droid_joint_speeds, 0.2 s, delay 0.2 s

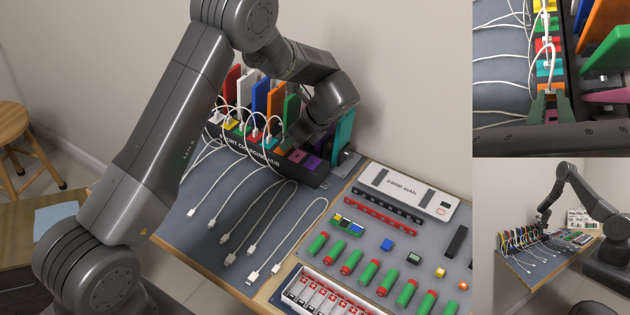R joints 4 57 65 35 64 -111, 651 18 76, 1 51 -86, 100 -1 1, 15. Torso joints 529. Base. Camera -119 -424 836, 58 46 -67, 60 -80 -2

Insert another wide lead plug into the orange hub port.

[0.00, -0.04, 0.00, -0.01, 0.03, 0.03, 1.00, -0.001, 0.000, 0.000, 0.00]
